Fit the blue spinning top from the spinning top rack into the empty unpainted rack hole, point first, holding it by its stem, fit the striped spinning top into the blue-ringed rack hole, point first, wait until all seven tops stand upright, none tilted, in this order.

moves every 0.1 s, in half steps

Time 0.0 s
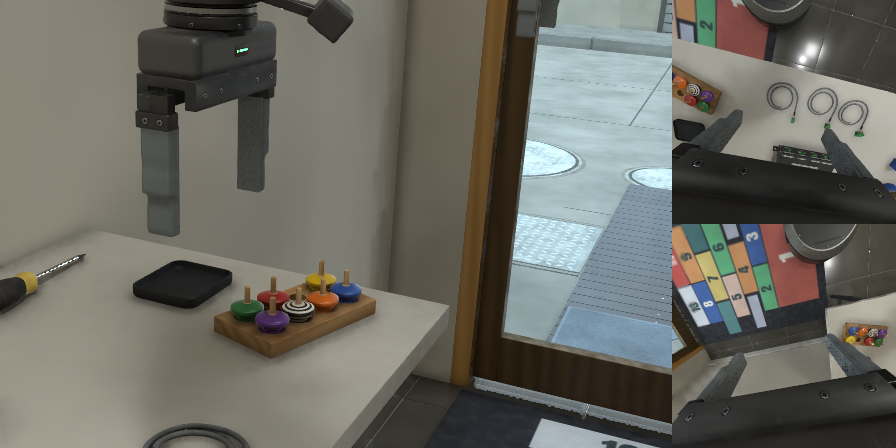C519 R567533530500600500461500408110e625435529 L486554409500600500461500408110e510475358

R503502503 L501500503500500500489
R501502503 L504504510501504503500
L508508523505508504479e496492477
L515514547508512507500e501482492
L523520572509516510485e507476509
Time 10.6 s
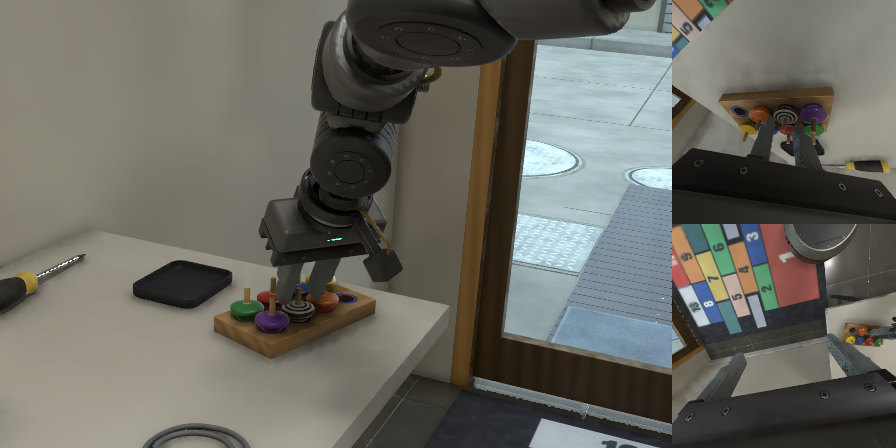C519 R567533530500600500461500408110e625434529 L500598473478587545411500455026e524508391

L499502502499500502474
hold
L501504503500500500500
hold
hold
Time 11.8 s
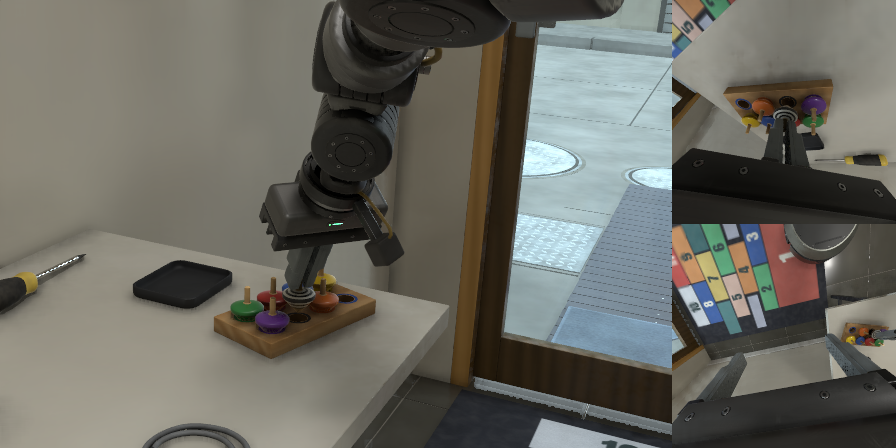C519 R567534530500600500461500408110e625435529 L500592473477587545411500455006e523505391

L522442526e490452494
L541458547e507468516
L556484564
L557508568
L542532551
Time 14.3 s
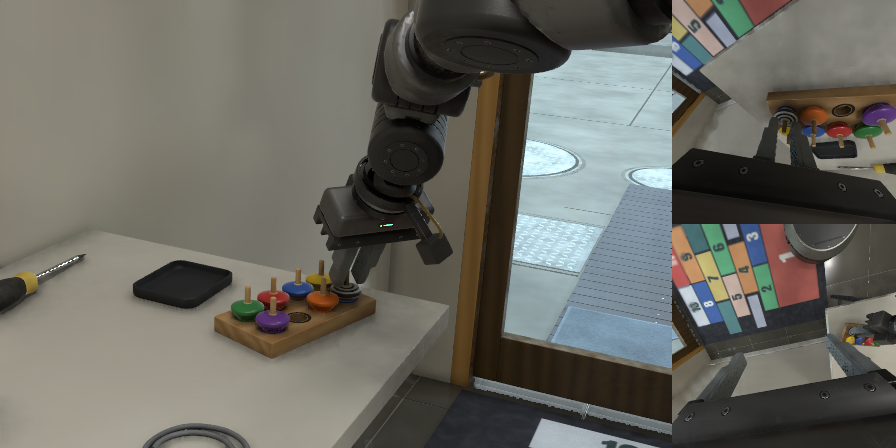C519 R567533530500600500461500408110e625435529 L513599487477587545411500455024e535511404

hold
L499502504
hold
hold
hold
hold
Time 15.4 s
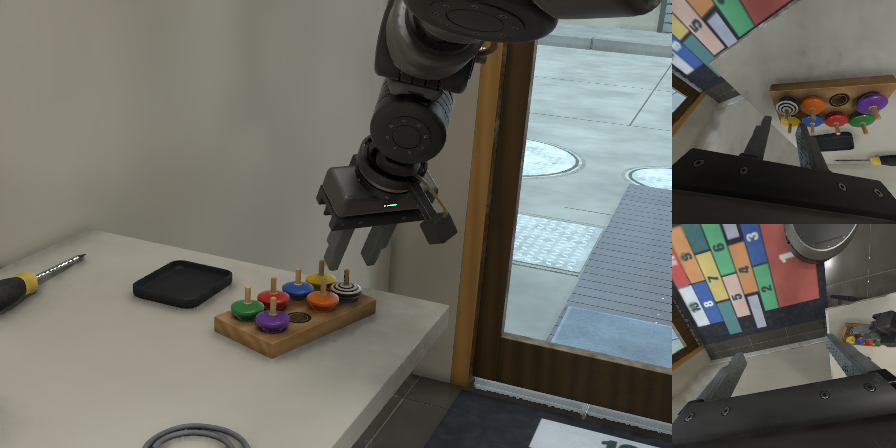C519 R567534530500600500461500408110e625435529 L514591486477586545411500455043e533506403

L524412473500500500540
L535412460500500500540e443420438
L540426454500500500540e449428439
L540444456498500499532
L530468469
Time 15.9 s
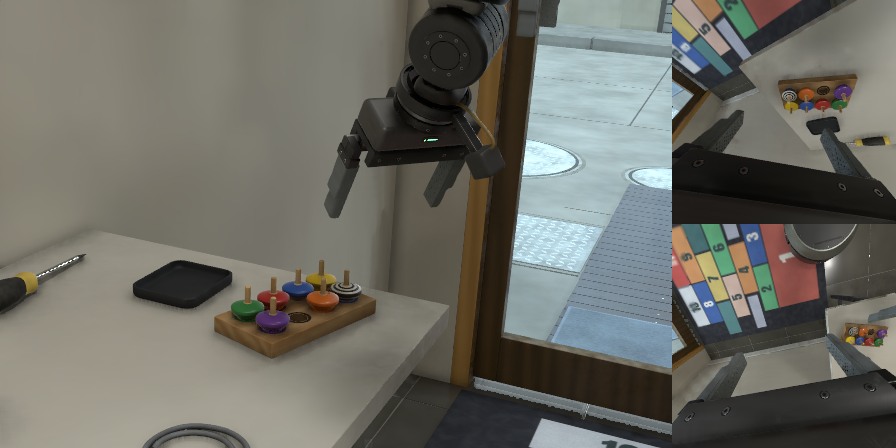C519 R567533530500600500461500408110e625434529 L521573477477586545411500454107e525489394

L519484484
L509496493
hold
hold
hold
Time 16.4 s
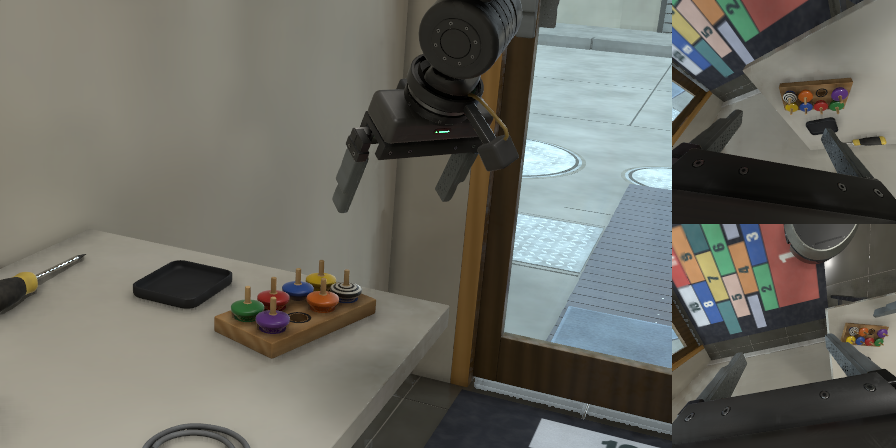C519 R567534530500600500461500408110e625434529 L523571474477587544411500454110e524487393

hold
hold
hold
hold
hold
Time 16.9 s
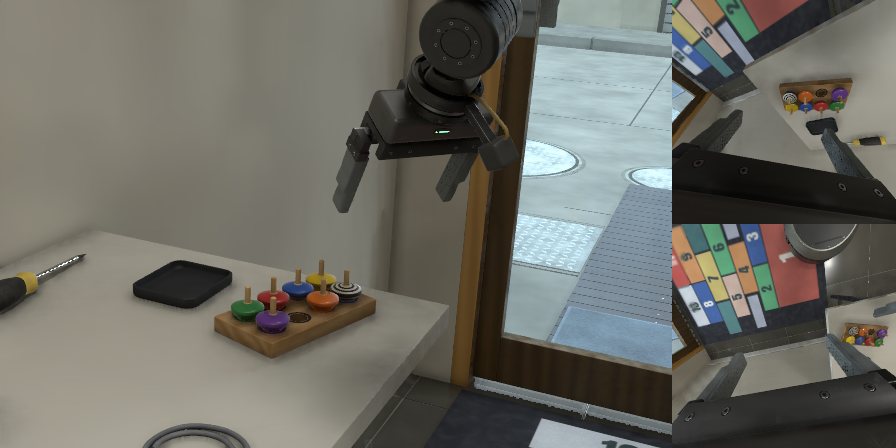C519 R567533530500600500461500408110e625434529 L523571474477587544411500454110e524487393

hold
hold
L501502503
hold
hold
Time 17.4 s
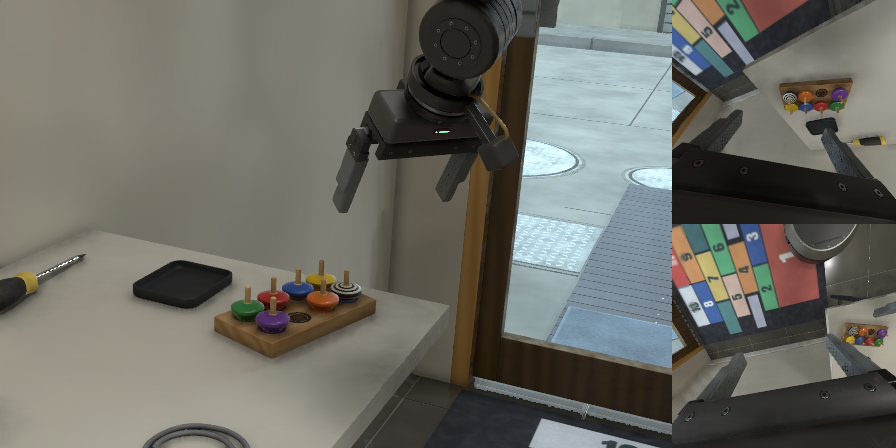C519 R567533530500600500461500408110e625434529 L523571474477587544411500454110e524487393

hold
hold
hold
hold
hold
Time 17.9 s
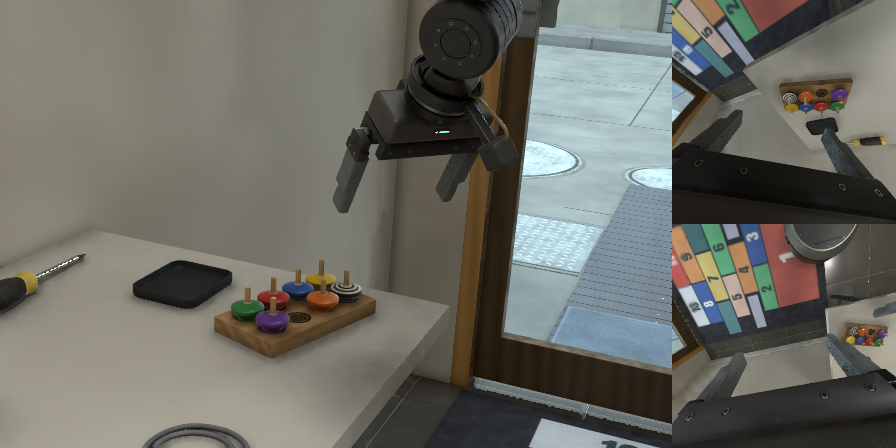C519 R567534530500600500461500408110e625434529 L523571474477587544411500454110e524487393

hold
hold
hold
hold
hold
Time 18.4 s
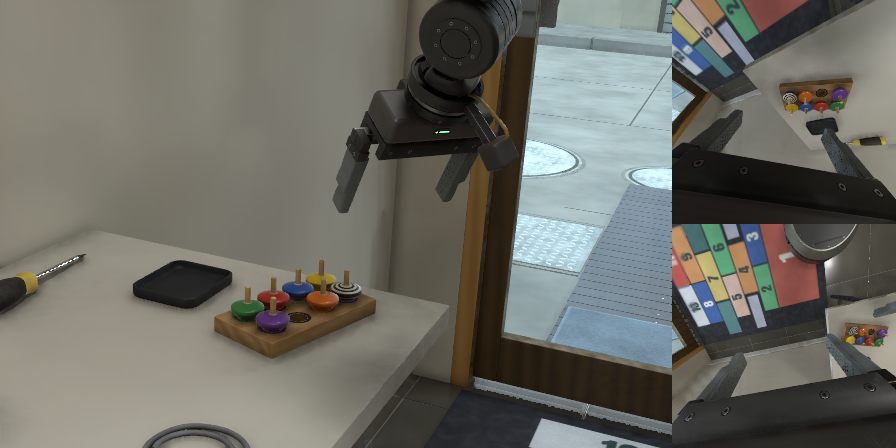C519 R567534530500600500461500408110e625434529 L523571474477587544411500454110e524487393

hold
hold
hold
hold
hold
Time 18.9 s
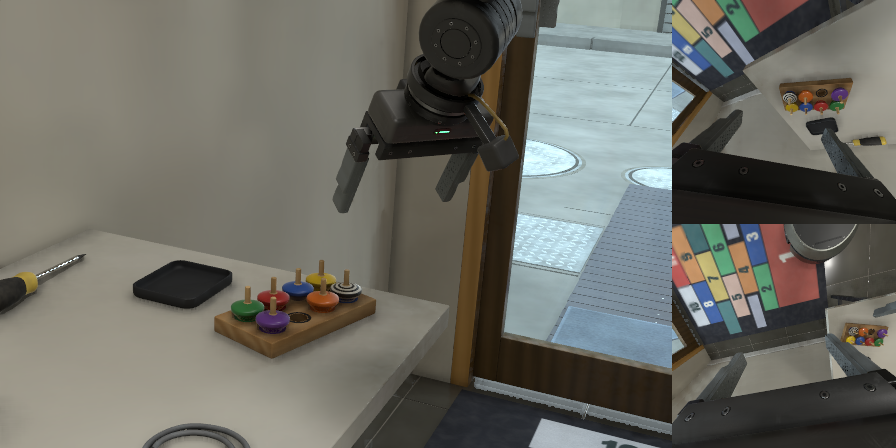C519 R567534530500600500461500408110e625434529 L523571474477587544411500454110e524487393

done
